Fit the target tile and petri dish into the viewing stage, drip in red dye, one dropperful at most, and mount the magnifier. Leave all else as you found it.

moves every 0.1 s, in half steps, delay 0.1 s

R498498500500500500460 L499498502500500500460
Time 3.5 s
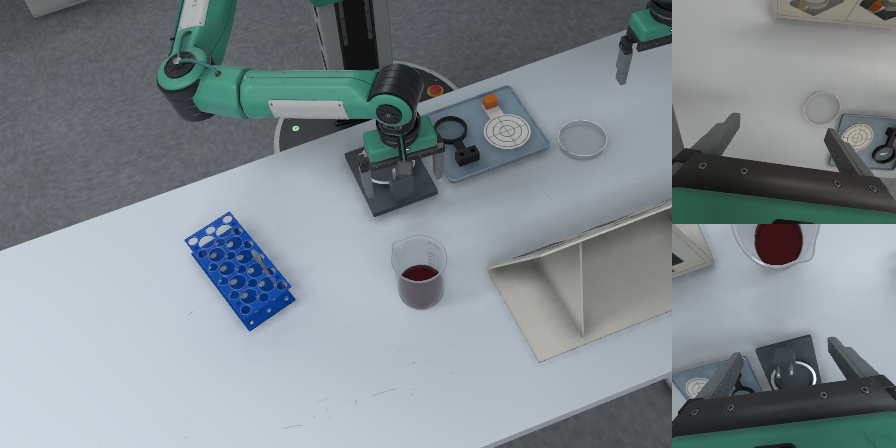C554 R494770461500600500403501477110e408732494 L606760502500600500403500476110e633717590

R489498499498500499460 L489502505500500500460
R478498495495500497460 L478506510500500500460
R453498487493500496460 L455516518500498500463
R430496479488498493467 L431528528500496500500
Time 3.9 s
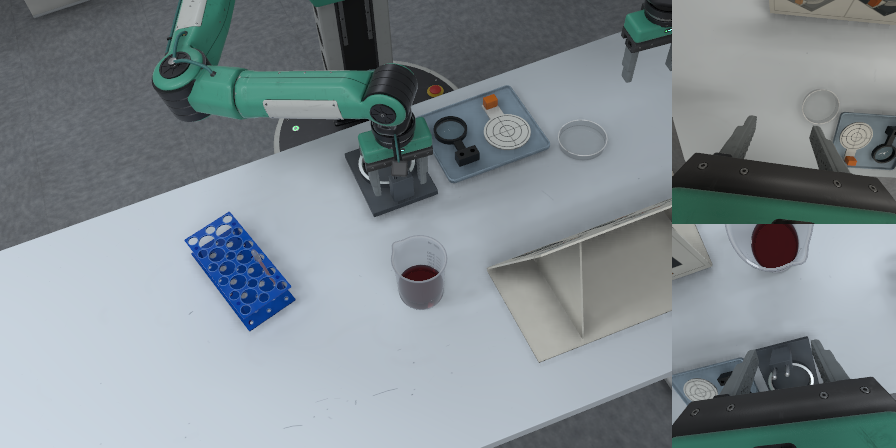C554 R491770460502600498403501476058e406732494 L603761503500600500403500476060e633717590

R410496471483498490500 L410538535500496500500
R399494468481498490500 L403542539500496500500
R396494467481498490500 L401544540500496500500e493506479
R396496467481498488500 L401544540500496500500
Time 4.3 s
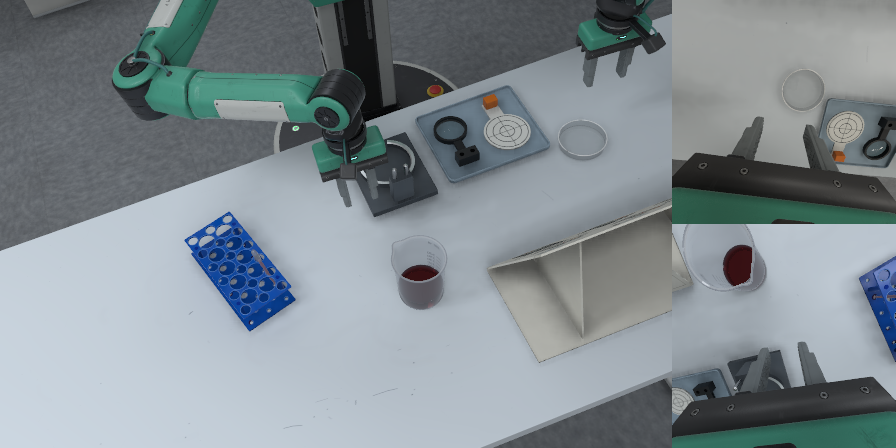C554 R473769453508599487403505475036e388733498 L585769510500600500404500473052e633720589

R395496467482498488500 L399544540500496500500
R395494467481500488500 L399544542500496502500
R396494467481500490500 L399544542500496502500
R397496469481498490500 L401544542500496500500e476510448
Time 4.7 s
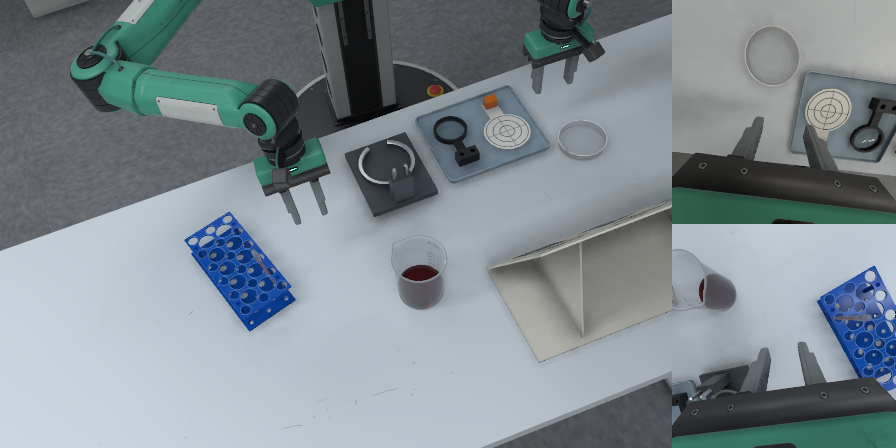C554 R452769445517595473404509473036e367735507 L564779518500600500405500470052e631721583

R401494468481498490500 L405544539500496500500e468508440
R406494471483498490500 L409540538500496500500
R426494478485498491500 L425532532500496502500
R449496486490500494500 L450524523
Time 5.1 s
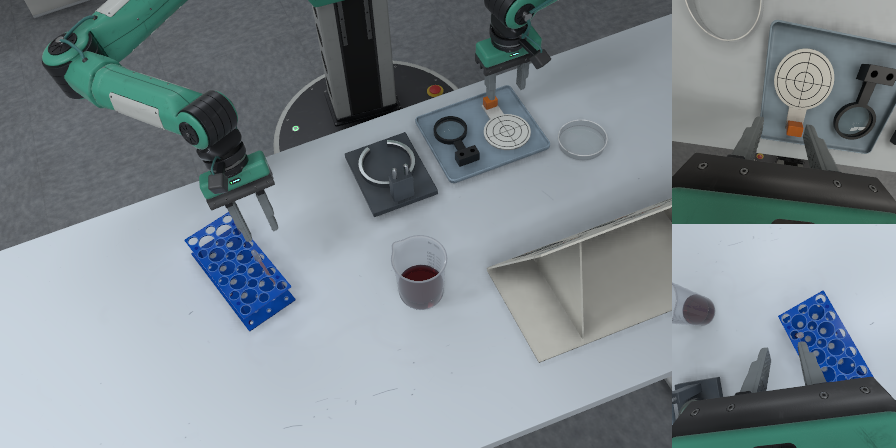C554 R432768438524589462405513470036e351737518 L544788525501600500406501467052e625724572

R475496492 L474512511
R491498498498500500500
hold
hold
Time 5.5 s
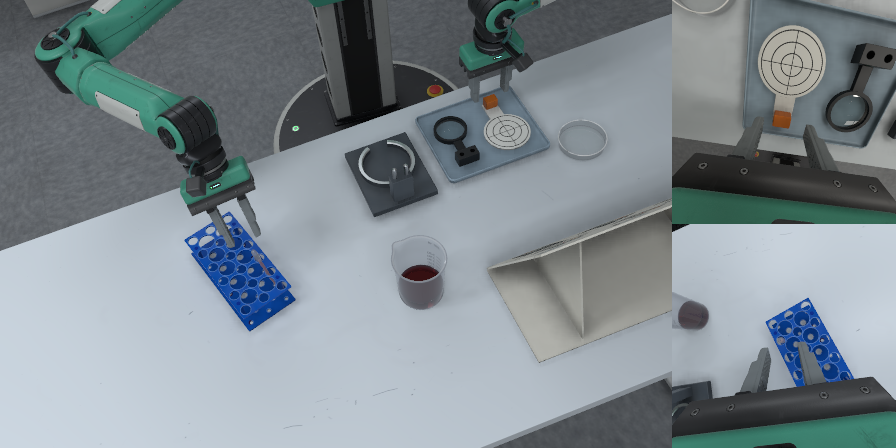C554 R427768436526588459406514470036e347737522 L539790527500600500406500466052e622726566

L500498502
hold
R502496501
R503494503 L501498504
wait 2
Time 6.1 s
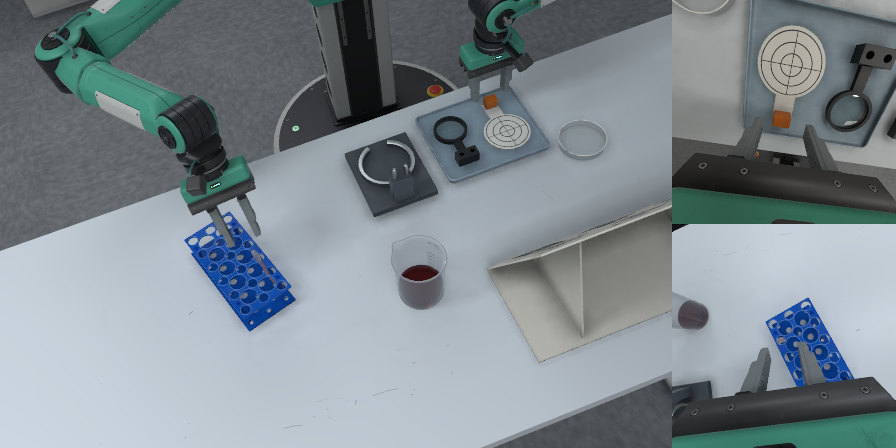C554 R427768437526588459406513470036e347737522 L539790527500600500406500467052e622726567

hold
L502506501
L505516503
L507528502
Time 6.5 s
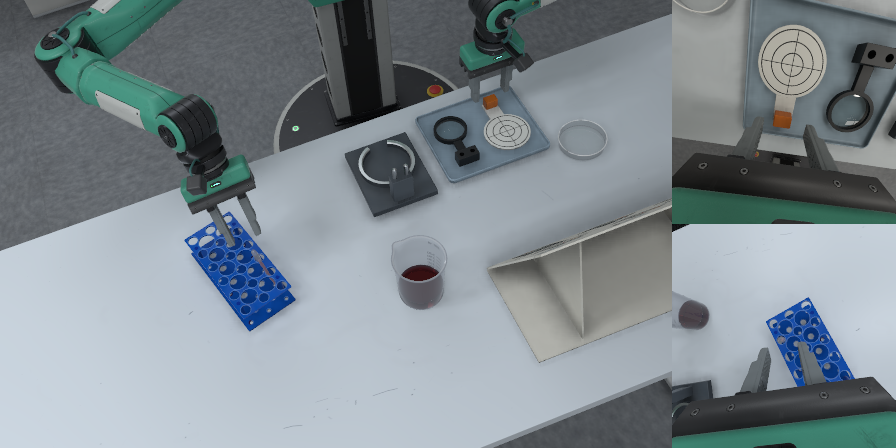C554 R427767437526588459406514470036e347737522 L540791527500600500406500467052e622726567

L507534502
L503530503
L500522502498500500500
hold
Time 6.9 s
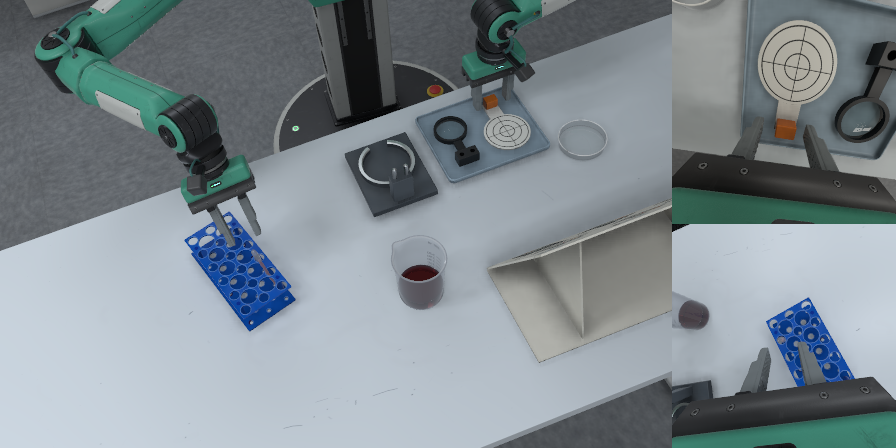C554 R427767437526588459406513470036e347737522 L541797527500600500406500466052e622729567

L500504502
hold
L500498502500500500460
L500498502500500500460
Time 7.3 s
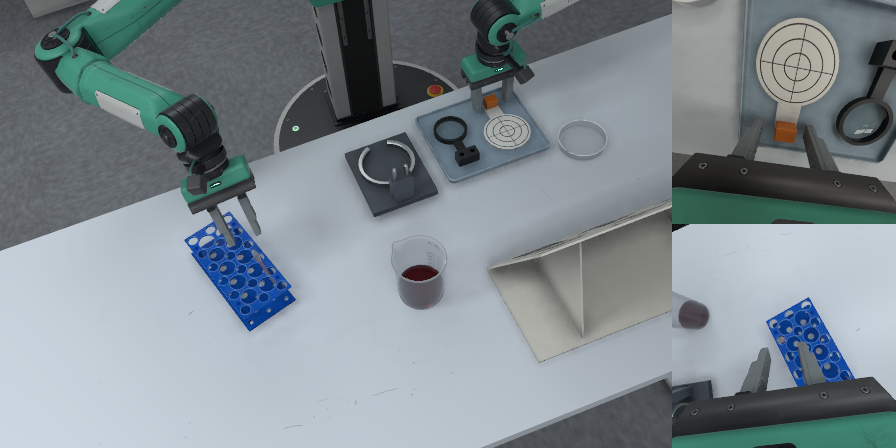C554 R427767437526588459406513470036e347737522 L540799527500600500406500466051e623730567

L500498502500500500460
hold
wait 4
L500484502
L498466500
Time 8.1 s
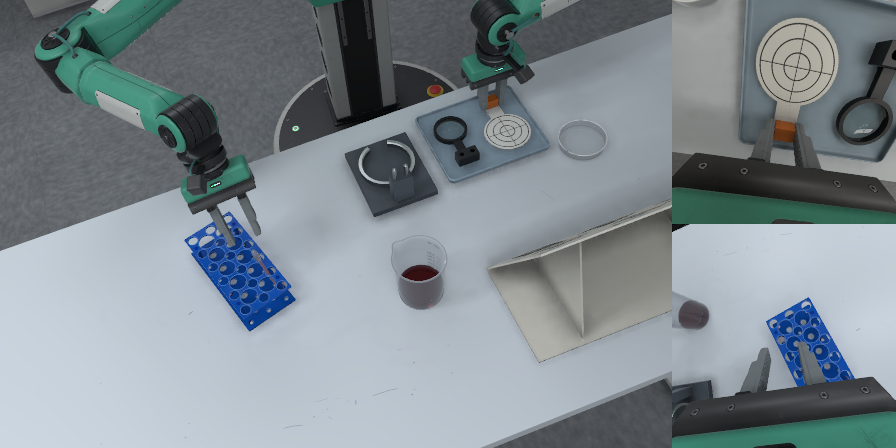C554 R427767437526588459406513470036e347737522 L540798527500600500406500466024e623730567

L487444497e493468489
L469432493e478458472
L443432488
L421442481
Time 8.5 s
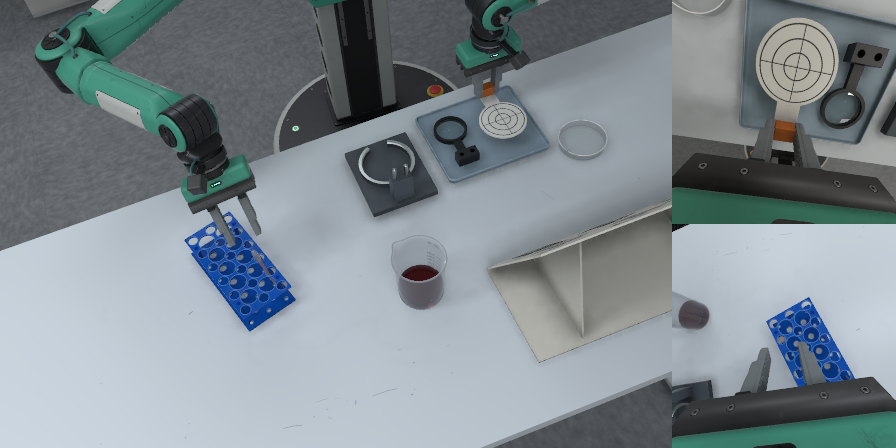C554 R427767437525588459406513470036e347737522 L536787526500600500406500466024e621724565

L405448477
L401452476
L397458475498500500500
L395466475e405474429
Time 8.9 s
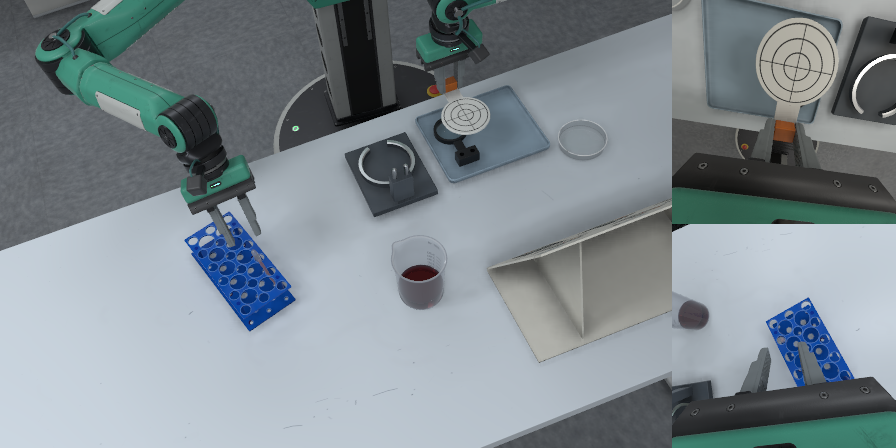C554 R427767437526588459406513470036e347737522 L517776521500600500406500467024e607718550

L390474474
L390484474
L395494475
L405498477
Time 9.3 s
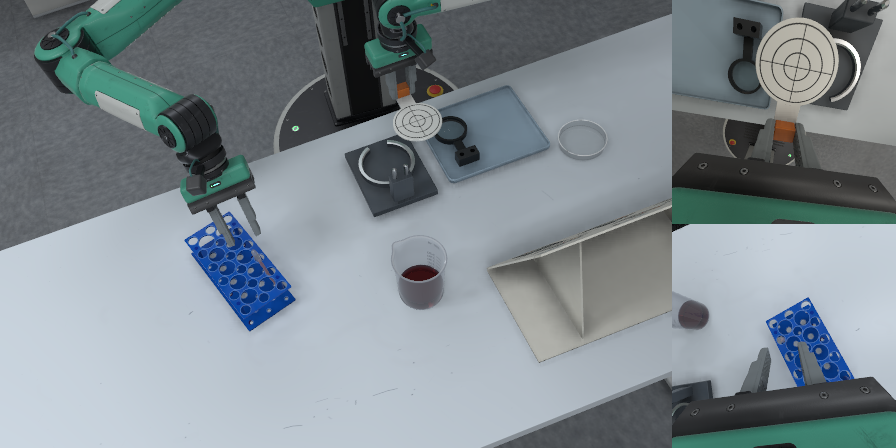C554 R427767437526588459406514470036e347737522 L494772514501600500406501467024e586714535

L430500483
L456500491
L481500497
L494498500498500500500
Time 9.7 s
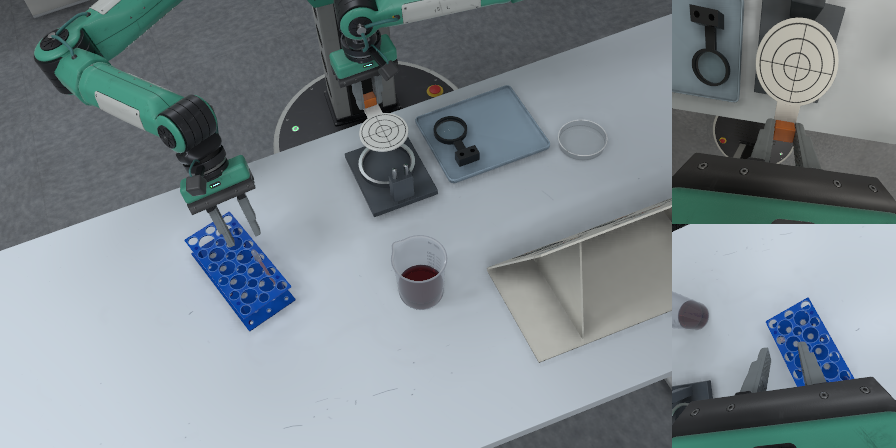C554 R427767437526588459406514470036e347737522 L481772511500600500406500466024e572714529

hold
hold
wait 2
L503498503
L505498503
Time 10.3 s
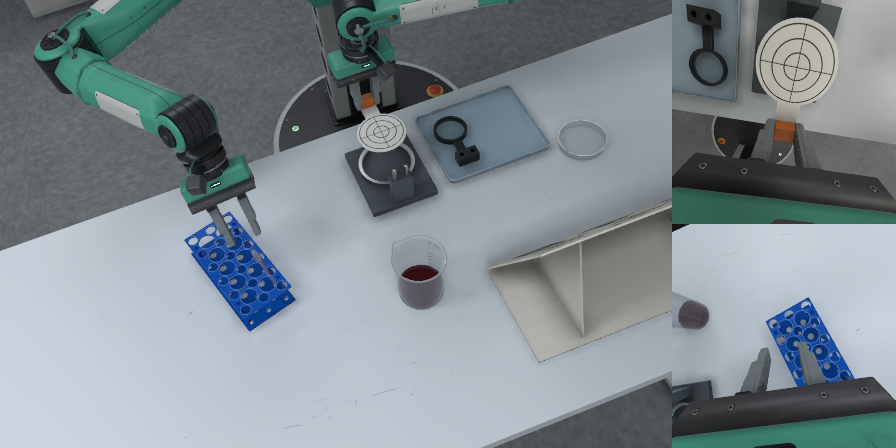C554 R427767437526588459406514470036e347737522 L480772510500600499406500467024e571714528

hold
hold
hold
L500508502e496498499
L500524502
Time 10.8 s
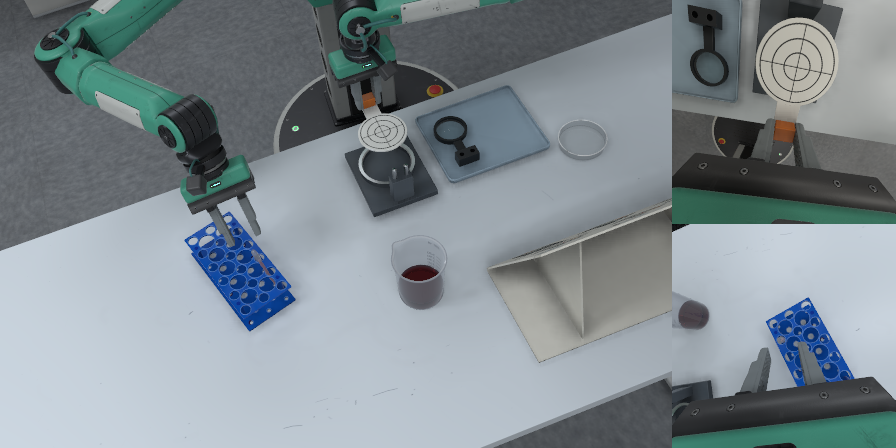C554 R427767437526588459406514470036e347737522 L481772510500600499406500466024e571714528

L502546501500498500500
L502566501
L502574501
L502570501498500500500
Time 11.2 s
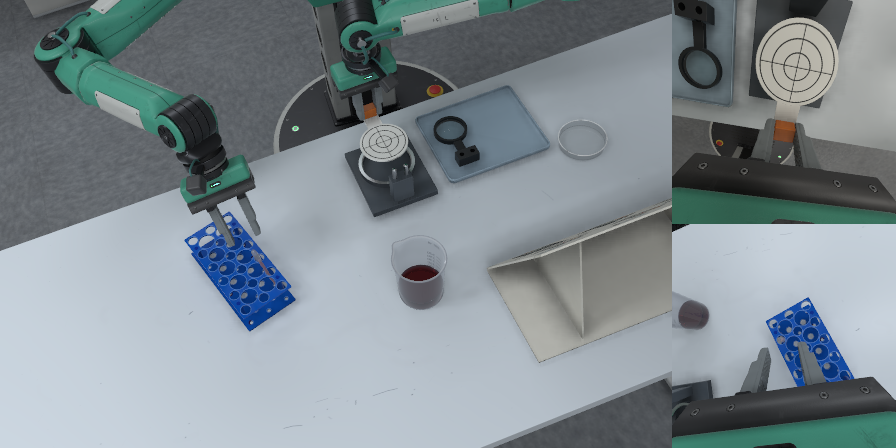C554 R427767437526588459406514470036e347737522 L481781510500600500406500466024e571719528

L503554503
L501536504
L500522502
L500518502
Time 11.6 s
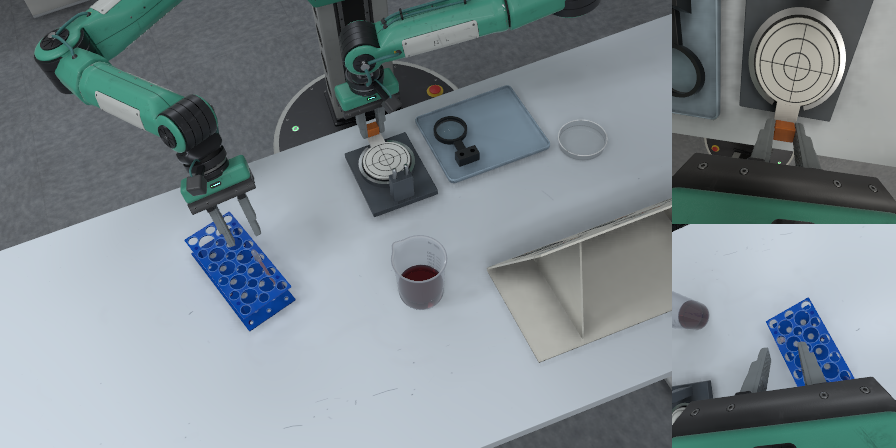C554 R427767437526588459406514470036e347737522 L481793510500600499406500466024e571726527

hold
L502502501
hold
hold
L500498502
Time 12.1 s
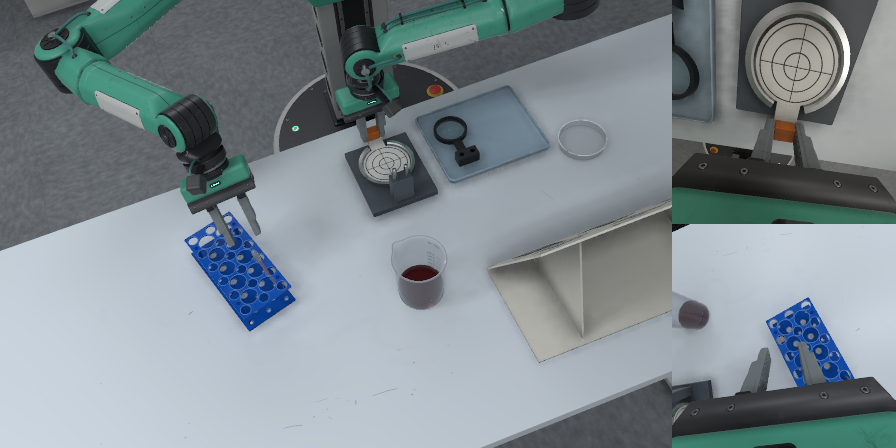C554 R427767437526588459406514470036e347737522 L481795510500600499406500466024e570727527

hold
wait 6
L500498502500500500518
hold
hold
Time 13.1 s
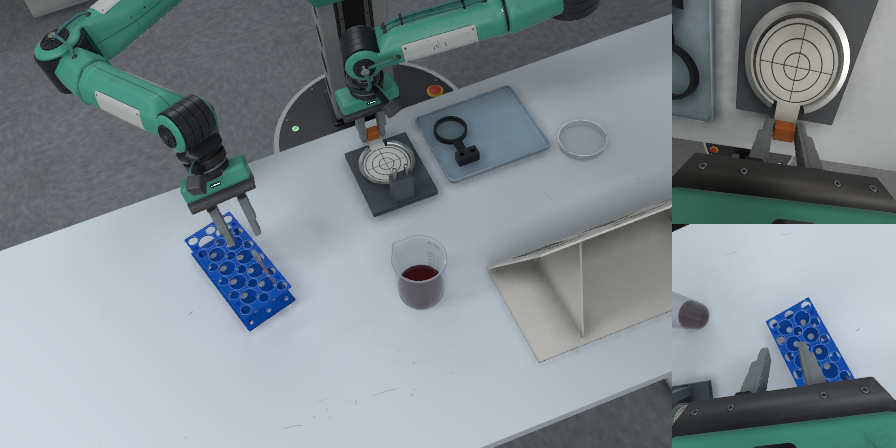C554 R427767437526588459406514470036e347737522 L481795510500600499406500466039e570727527

hold
L502496501
L502486501
L507472502
L523464500500498500500
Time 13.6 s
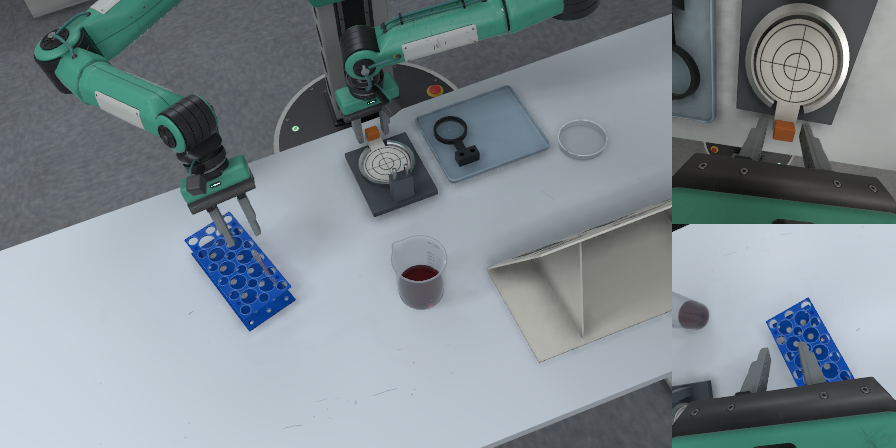C554 R427767437526588459406514470036e347737522 L481794510500600499406500466042e570726527

L543464497500496500540
L568478493500496500540
L591494491500496500540
L607502489500494500536e590500543
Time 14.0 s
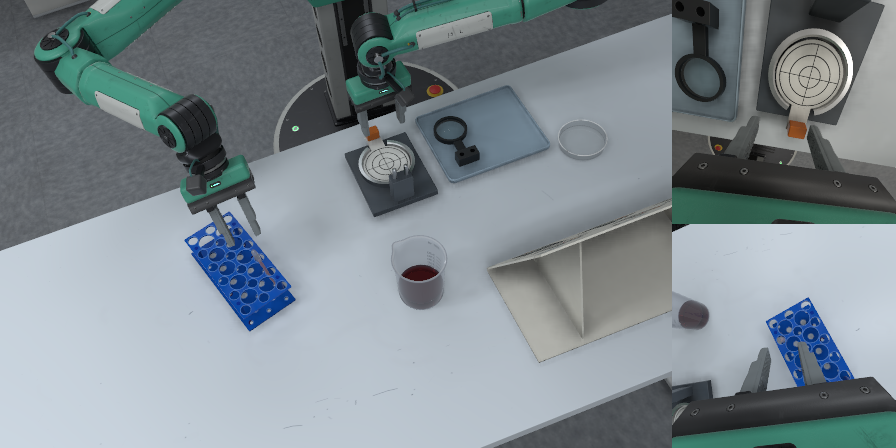C554 R427767437526588459406514470036e347737522 L489788510500600499407500464074e578723530

L611502488500492500500e587498548
L612502488500492500500e584500553
L613504490502494500500e585504559
L615504489500494500500e578506561
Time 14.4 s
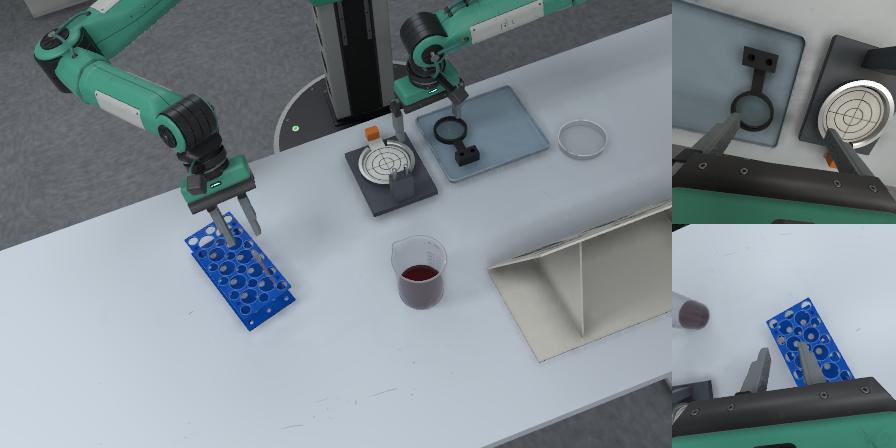C554 R427767437526588459406514470036e347737522 L511789507500600499409500459110e597723541

L615504489500494500500e572502564
L615504489500494500500
L614500487500492500500
L614500487500492498500
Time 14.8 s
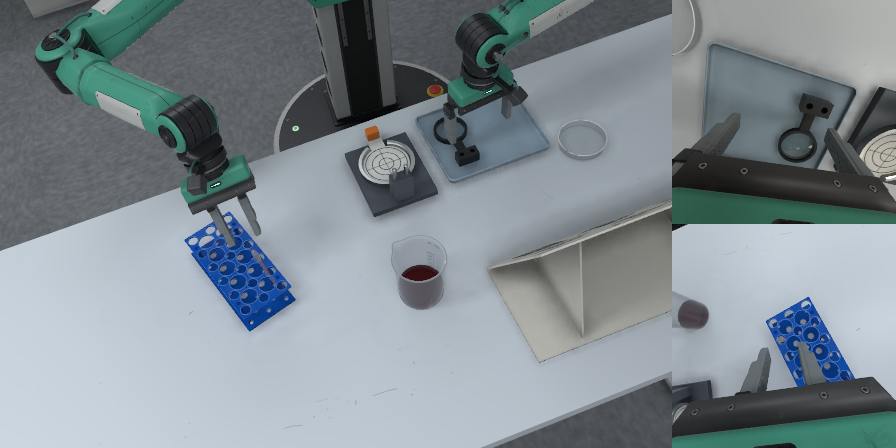C554 R427768437525588459406513470036e347738522 L535790505500600499410499456110e612724555

L615504489501494498500
L614504487502494500500e542500557
L612502488500494500500
L609502489500494498500
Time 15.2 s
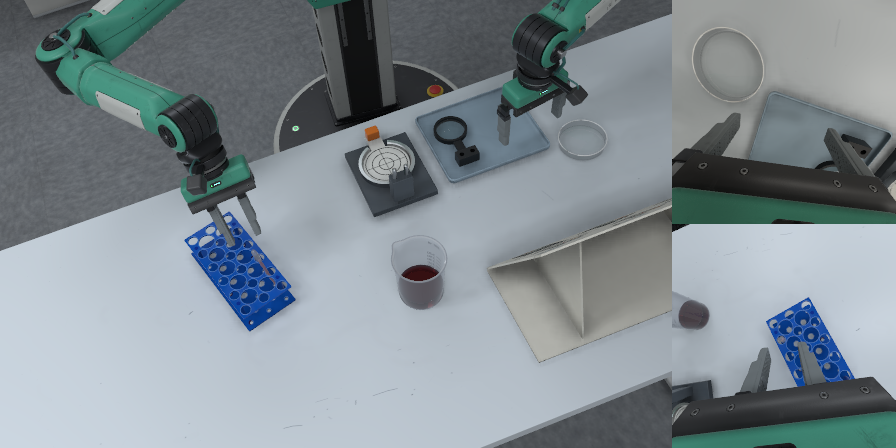C554 R427767437526588459406513470036e347737522 L559791503500600500413500451110e623725568

L596504490500494498500
L570502492500494500500
L545500497
L520498499
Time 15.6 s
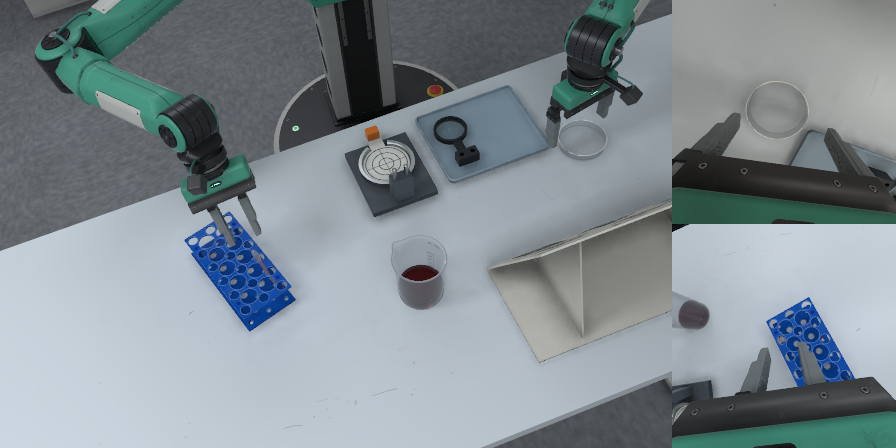C554 R427767437526588459406513470036e347737522 L578792501500600500415500448110e628726578

L506498500
hold
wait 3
L499498502
L496498501
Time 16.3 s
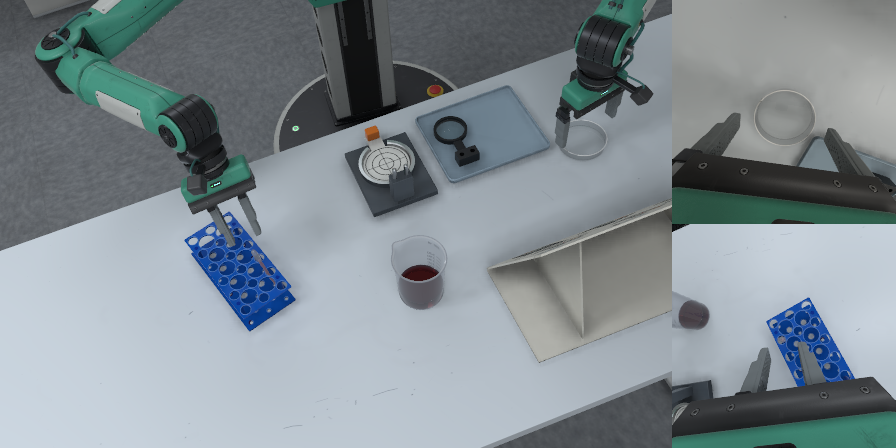C554 R427767437526588459406513470036e347737522 L581792500500600500415500447110e629726579

hold
hold
hold
L501514504
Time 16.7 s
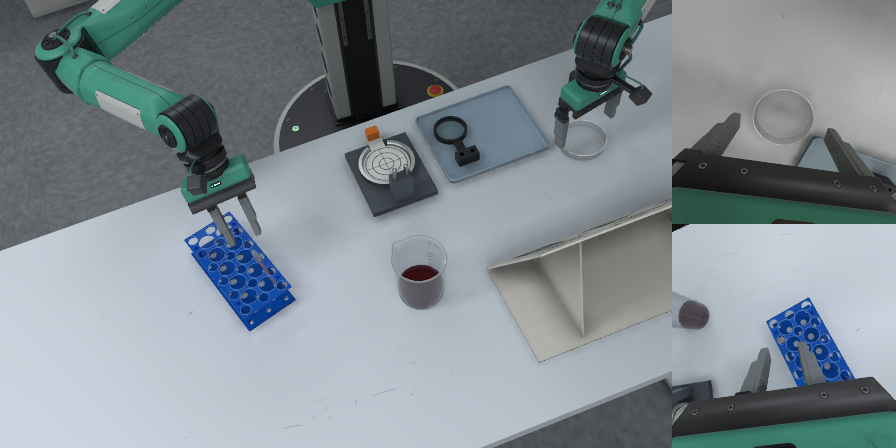C554 R427767437526588459406513470036e347737522 L580792500500600500415500447110e629726578

L503528503e500508498
L502536501e499508496
L500534500
L500522502
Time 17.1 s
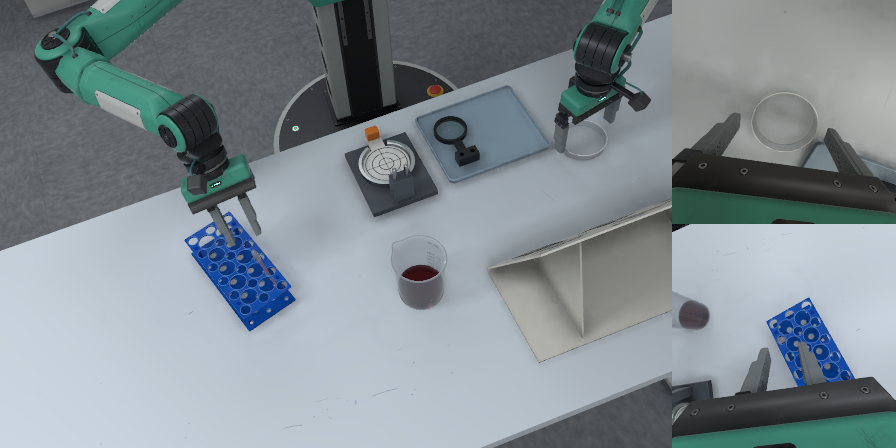C554 R427767437526588459406513470036e347737522 L581796500500600500415500447110e629727578

hold
L500498502
L499498502500500500476
hold
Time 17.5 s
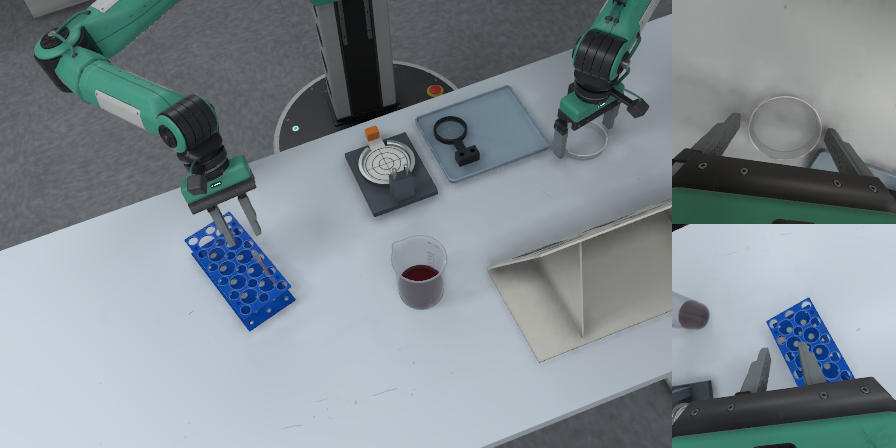C554 R427767437526588459406513470036e347736522 L581799500500600500415500447110e629728578

hold
hold
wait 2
L500484502
L499468502
